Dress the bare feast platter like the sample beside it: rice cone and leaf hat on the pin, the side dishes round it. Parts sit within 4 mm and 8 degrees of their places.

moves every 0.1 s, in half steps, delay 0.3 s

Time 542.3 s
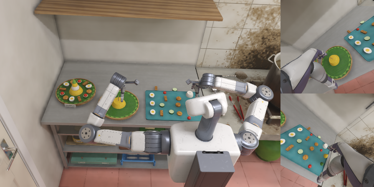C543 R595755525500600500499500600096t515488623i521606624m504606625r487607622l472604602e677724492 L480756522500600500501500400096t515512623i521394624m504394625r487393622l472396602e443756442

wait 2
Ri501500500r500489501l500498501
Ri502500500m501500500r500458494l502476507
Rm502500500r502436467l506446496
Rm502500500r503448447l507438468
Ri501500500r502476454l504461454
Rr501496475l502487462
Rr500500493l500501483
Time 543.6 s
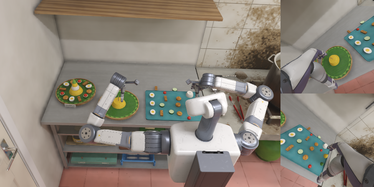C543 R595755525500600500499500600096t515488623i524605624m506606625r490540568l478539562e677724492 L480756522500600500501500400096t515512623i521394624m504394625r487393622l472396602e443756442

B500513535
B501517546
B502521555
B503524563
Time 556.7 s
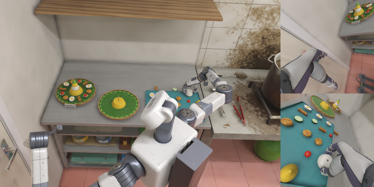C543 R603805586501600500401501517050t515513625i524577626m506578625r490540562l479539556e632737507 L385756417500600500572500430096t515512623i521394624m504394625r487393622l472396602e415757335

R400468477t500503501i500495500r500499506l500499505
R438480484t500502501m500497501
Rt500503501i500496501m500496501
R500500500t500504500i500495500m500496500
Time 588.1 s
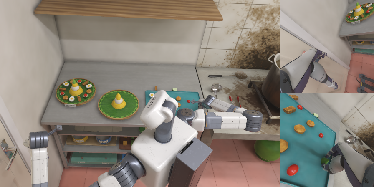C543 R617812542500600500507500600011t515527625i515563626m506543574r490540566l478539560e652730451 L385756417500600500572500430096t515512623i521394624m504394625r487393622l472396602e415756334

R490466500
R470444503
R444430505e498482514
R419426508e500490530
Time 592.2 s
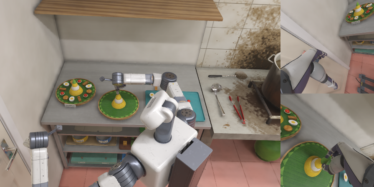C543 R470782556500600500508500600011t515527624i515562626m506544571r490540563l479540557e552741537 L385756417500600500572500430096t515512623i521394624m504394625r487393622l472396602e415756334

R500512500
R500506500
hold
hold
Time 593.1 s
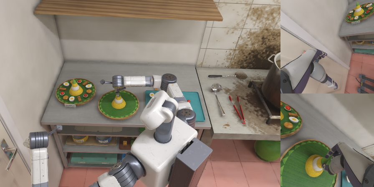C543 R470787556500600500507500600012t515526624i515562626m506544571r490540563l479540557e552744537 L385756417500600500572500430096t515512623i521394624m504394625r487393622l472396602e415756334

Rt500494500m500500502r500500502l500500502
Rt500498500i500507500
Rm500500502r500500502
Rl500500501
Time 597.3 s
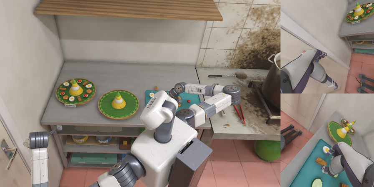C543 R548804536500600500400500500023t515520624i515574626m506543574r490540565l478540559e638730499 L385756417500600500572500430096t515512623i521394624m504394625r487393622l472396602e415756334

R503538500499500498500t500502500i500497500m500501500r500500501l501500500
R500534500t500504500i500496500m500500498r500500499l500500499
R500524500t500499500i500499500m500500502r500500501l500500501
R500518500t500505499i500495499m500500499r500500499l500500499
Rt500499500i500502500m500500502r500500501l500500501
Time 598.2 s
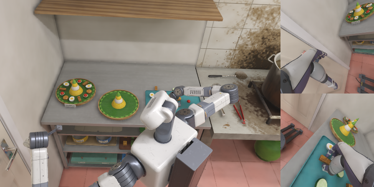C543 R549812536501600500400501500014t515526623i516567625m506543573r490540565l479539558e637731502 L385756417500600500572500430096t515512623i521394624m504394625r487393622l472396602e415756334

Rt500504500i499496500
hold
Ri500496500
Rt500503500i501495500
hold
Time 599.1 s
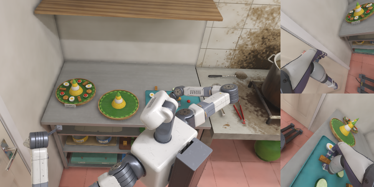C543 R549812536501600500400501500009t515529624i516563625m506543574r490540566l479539560e637731502 L385756417500600500572500430096t515512623i521394624m504394625r487393622l472396602e415756334

Rt501504499i501495498m500500497r500500497l500500498
R500492500
R499478498501500502500t500506499i501494499m500500497l501500497
R482462499501496502500m500500497r500500497
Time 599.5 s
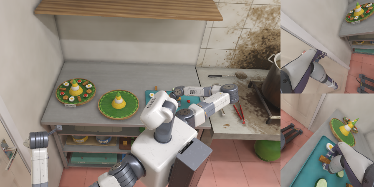C543 R549812536501600500400501500008t515530624i515562626m506543574r490540566l479539559e637731502 L385756417500600500572500430096t515512623i521394624m504394625r487393622l472396602e415756334

R453452498500492500500m500500497l501501498
R422452496500484500500m500500497r500500497l500500498
R402460496500480500500
R392472496500476500500m500500497r499501498l500501498
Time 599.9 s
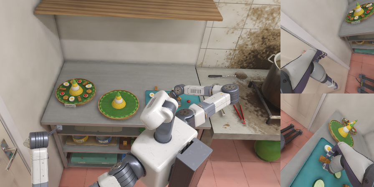C543 R547807536500600500400500499007t515530624i516561626m506544570r491540562l479540556e637730501 L385756417500600500572500430096t515512623i521394624m504394625r487393622l472396602e415756335

R386480495500476500500
R386486495498476501500
R386492495498476501500
R386496495500476500500e394520569
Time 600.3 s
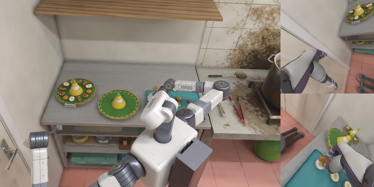C543 R528800535500600500401500485007t515530624i516561626m507544567r490541559l479540554e628734512 L385756417500600500572500430096t515512623i521394624m504394625r487393622l472396602e415756335

R385500494501476502500e393514560
R389504496501476502500
R395510494501476502500
R412510496500478500500
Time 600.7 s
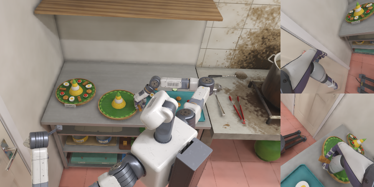C543 R505799534500600500405500469007t515530624i516561626m507544566r490541559l479541554e609740527 L385756417500600500572500430096t515512623i521394624m504394625r487393622l472396602e415756335

R438510497500482500500
R464508499500488500500
R484504499501494502500
hold
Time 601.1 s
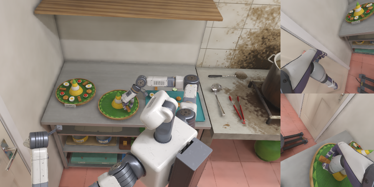C543 R486800533500600500411500455007t515530624i516561626m507544566r490541559l479541554e588743535 L384756417500600500572500430096t515512623i521394624m504394625r487393622l472396602e415756334

R500500500
hold
hold
R500514500500504500500t501506498r500501500
R499528498499506498500
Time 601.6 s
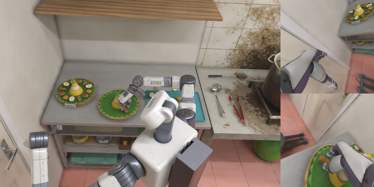C543 R483801533500600500413500451007t515530624i516561626m507544566r490541559l479541554e583744536 L385756417500600500572500430096t515512623i521394624m504394625r487393622l472396602e415756334

R499534498
R498532501
R500524500
R500516500
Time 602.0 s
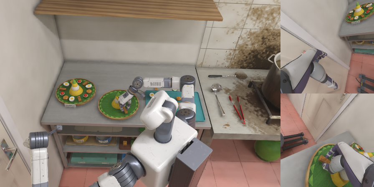C543 R483804532500600500412500453007t515530624i516561626m507544566r490542559l479541554e583745536 L385756417500600500572500430096t515512623i521394624m504394625r487393622l472396602e415756334

hold
hold
hold
Rt500503499i500497499
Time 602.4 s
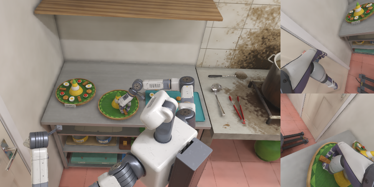C543 R483809533500600499411500454007t515530624i516561626m507544566r490542559l479541554e582747536 L385756417500600500572500430096t515512623i521394624m504394625r487393622l472396602e415756334

Rt499500500i500499500
Rt500498500i500502500
Rt500496500i500504500
Rt500492500i499510499m500500502r500500502l500499501
Rm500501504r500499504l500498503
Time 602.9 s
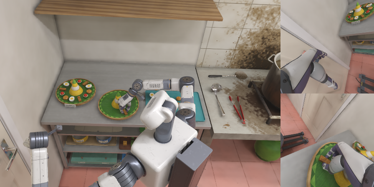C543 R483809533500600500411500453008t515530624i515561626m507544566r490542559l479541554e582747536 L385756417500600500572500430096t515512623i521394624m504394625r487393622l472396602e415756334

Rt500498500i499505500r500499505l500499504
Ri500501500m500501504r500499504l501499504
R500492500
R500478500r500500502
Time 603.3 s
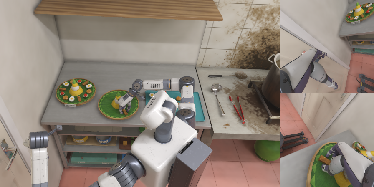C543 R483809533500600500411500454019t515523624i515569625m507544568r490541561l478540555e582747536 L385756417500600500572500430096t515512623i521394624m504394625r487393622l472396602e415756334

R512462506501502502500m499500502l500500501
R536450518501506502500
R562450533500510500500e565472486
R584462545500514500500m500499501e577470480
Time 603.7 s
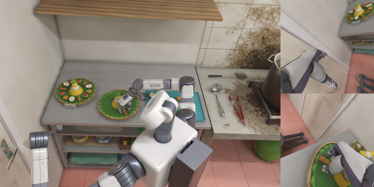C543 R483807533500600500411500454019t515524624i515570625m507545571r490540565l479539559e582747536 L385756417500600500572500430096t515512623i521394624m504394625r487393622l472396602e415756334

R596482551499516498500
R600492553499516498500i500499500m500499501
R598498554500516500500m500500501
R598502554502516499500
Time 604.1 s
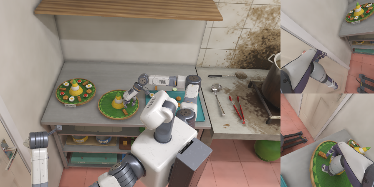C543 R493798538500600500409500459019t515524624i515571625m506544573r490541566l479539559e593742534 L385756417500600500572500430096t515512623i521394624m504394625r487393622l472396602e415756334

R598504554500516500500
R600508553500514500500
R600510553500514500500
R598510554499516498500
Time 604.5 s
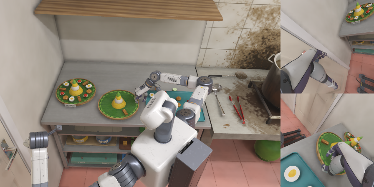C543 R512797549500600500405500469018t515524624i515570625m506543574r490541566l479539559e609740527 L385756417500600500572500430096t515512623i521394624m504394625r487393622l472396602e415756334

R598512554499516498500
R598514554500516500500
R597516552502516499500
R592518549502516499500
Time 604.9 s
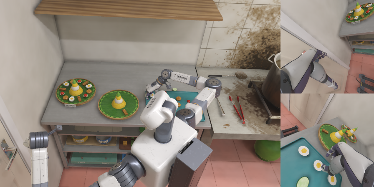C543 R531799559500600500402500479018t515524624i515570625m506544574r490541566l479539559e619737520 L385756417500600500572500430096t515512623i521394624m504394625r487393622l472396602e415756334

R577516540500514500500
R556514531500512500500
R532508519
R513504508502504499500
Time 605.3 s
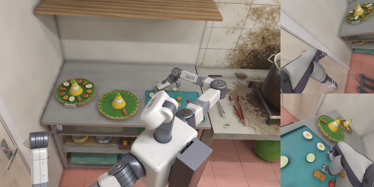C543 R548801568500600500401500489018t515524624i515570625m506544574r490541566l479539559e625735515 L385756417500600500572500430096t515512623i521394624m504394625r487393622l472396602e415756334

hold
hold
R500500500
hold
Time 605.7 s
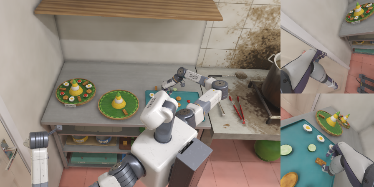C543 R558804574500600500400500495018t515524624i515570625m506544574r490541566l479539559e626735514 L385756417500600500572500430096t515512623i521394624m504394625r487393622l472396602e415756334

hold
R502516499497500500500
R503532500497498500500
R503540500
R500534500
R500524500
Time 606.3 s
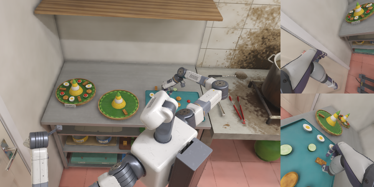C543 R558804574500600500400500496018t515524624i515570625m506544574r490541566l479539559e626735514 L385756417500600500572500430096t515512623i521394624m504394625r487393622l472396602e415756335

R502516499
R502510499
R500504500
hold
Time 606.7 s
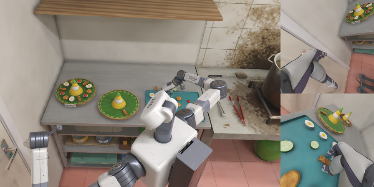C543 R559811574500600499400500495018t515524624i515570625m506544574r490541566l479539559e625736515 L385756417500600500572500430096t515512623i521394624m504394625r487393622l472396602e415756335

hold
Rt500504500i500495500
hold
Ri500495500
Rt500503500i500495500
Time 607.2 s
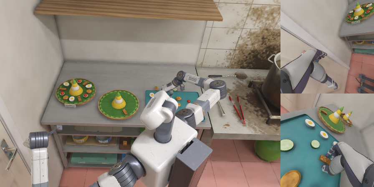C543 R559812574500600499400500495018t515524624i515570625m506544574r490541566l479539559e625736516 L385756417500600500572500430096t515512623i521394624m504394625r487393622l472396602e415756334

Rt500503500i500495500
Rt500503500i500495500
Rt500503500i500494500
Rt500502500i500497499
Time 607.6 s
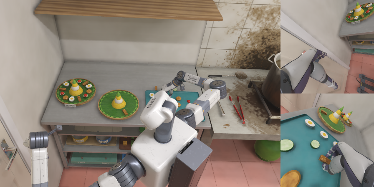C543 R559812574500600499400500495011t515528624i515565626m506544574r490541566l479539559e625736516 L385756417500600500572500430096t515512623i521394624m504394625r487393622l472396602e415756334

Rt500505499i501494498m500500497r500500498l500500498
Ri501495498r500500497l501500497
R500494500t500508498i501493498m500500497
R499480498m500500497r500500497l501501497
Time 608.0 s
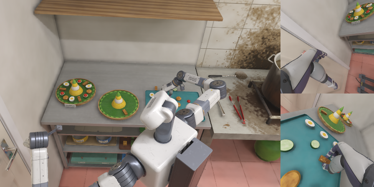C543 R559812574500600499400500495008t515529624i515561626m506544574r490541566l479539559e625736516 L385756417500600500572500430096t515512623i521394624m504394625r487393622l472396602e415756334

R482462499501504502500m500500497r500500497
R454452502501510502500t501506499m500500497
R424452505500514500500m500500497r500501498l500501498
R404462505500518500500
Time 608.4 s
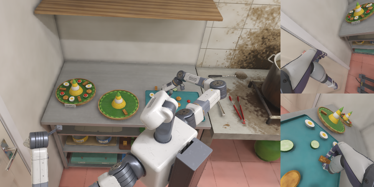C543 R559811574500600499400500495007t515530624i516560625m506544571r490540563l479539556e625736515 L385756417500600500572500430096t515512623i521394624m504394625r487393622l472396602e415756334

R392472506500522500500
R389480506500524500500
R389484506500524500500e452510539
R388488504500524500500e443506540
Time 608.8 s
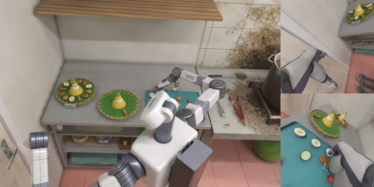C543 R546802574500600500400500504008t515529625i516560625m506544567r490541560l479541554e623736517 L385756417500600500572500430096t515512623i521394624m504394625r487393622l472396602e415756334

R388492504501524502500
R388498504500524500500
R391500504500524500500
R389502506500524500500
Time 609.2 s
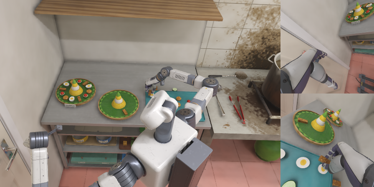C543 R524799575500600499402500520008t515529625i516560625m506544567r490541560l479541553e613739525 L385756417500600500572500430096t515512623i521394624m504394625r487393622l472396602e415756334

R391504504501524502500
R396508505503524500500e416504528
R415510504502522499500e424498522
R440510503500518500500
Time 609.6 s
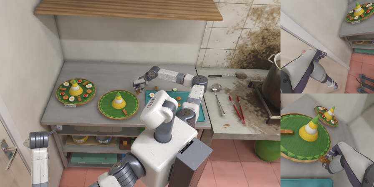C543 R506799576500600499406501533008t515529625i516560625m506544567r490541560l479541553e598741532 L385756417500600500572500430096t515512623i521394624m504394625r487393622l472396602e415756334

R464508502500514500500
hold
R496502501
R500500500501500502500
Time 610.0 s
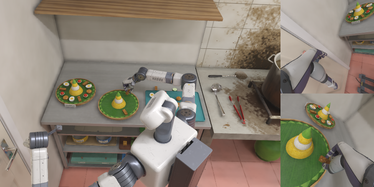C543 R486801577501600500412501548008t515530625i516560625m506544567r490541559l479541553e583742536 L384756417500600500572500430096t515512623i521394624m504394625r487393622l472396602e415756334

hold
Rt501507498i501495499m500500499r500500499
hold
R500502500
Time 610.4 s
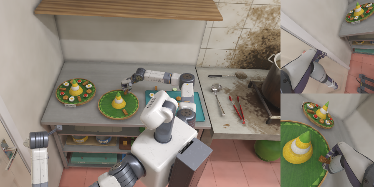C543 R483801577500600500414500551008t515530625i516560625m506544567r490541559l479541553e581742537 L385756417500600500572500430096t515512623i521394624m504394625r487393622l472396602e415756334

R498514501
R497528502499500498500
R497534502
R498532501
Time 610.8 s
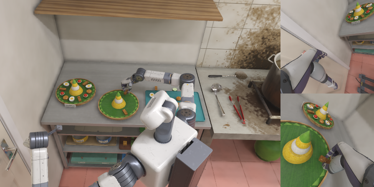C543 R484801577500600500414500551007t515531624i516561626m506544566r490541559l479541553e582742537 L385756417500600500572500430096t515512623i521394624m504394625r487393622l472396602e415756334

R500524500
R500516500
hold
hold
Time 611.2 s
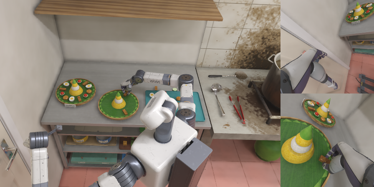C543 R483807577501600500414501551007t515531624i516561626m506544566r490541559l479541553e580744537 L384756417500600500572500430096t515512623i521394624m504394625r487393622l472396602e415756334

hold
Rt500503499i500497499
Rt500501500i500500501
Rt500498500i500502500
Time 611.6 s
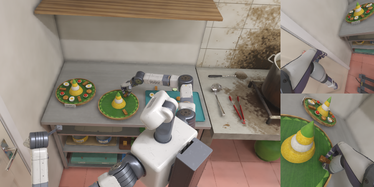C543 R483809577501600500414501551007t515530624i516561626m506544566r490541559l479541553e580745537 L385756417500600500572500430096t515512623i521394624m504394625r487393622l472396602e415756334

Rt500496500i500504500
Rt500492500i499510499m500500502r500500502l500500501
Ri499509499r500499504l500498503
Rt500497500i499505499m500500502r500499504
Rm500500502r500499505l500498503
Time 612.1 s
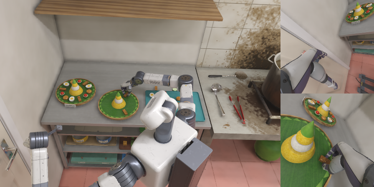C543 R483809577501600500414501551010t515528624i516563626m506544566r490541559l479541553e580745537 L385756417500600500572500430096t515512623i521394624m504394625r487393622l472396602e415756334

R500492500t500501500i500499500m500500502r500500502l501499502
R500480500m500500502r500500502
R515466506498496501500m500500502r500500501l500500502
R542458516500490500500m500500502
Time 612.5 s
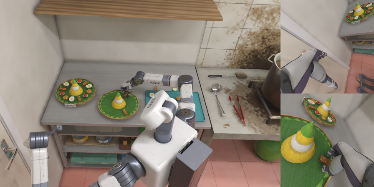C543 R483809577501600500414501551020t515523624i515571625m506544568r491540563l478539556e580745537 L385756417500600500572500430096t515512623i521394624m504394625r487393622l472396602e415756334

R572462529500486500500m500500502
R590474537500480500500m500500502l500501501
R600490543500478500500m500500502
R600498543500476500500m500500502
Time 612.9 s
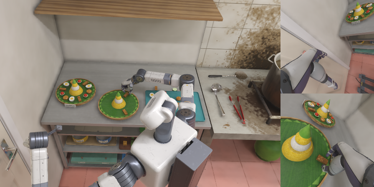C543 R486804578500600499413501548019t515523624i515570625m506544571r491540565l479538559e583743536 L384756417500600500572500430096t515512623i521394624m504394625r487393622l472396602e415756334

R601502542500476500500m500500502
R602504543500476500500e538498484
R604508545500476500500e526496491
R602512543500476500500
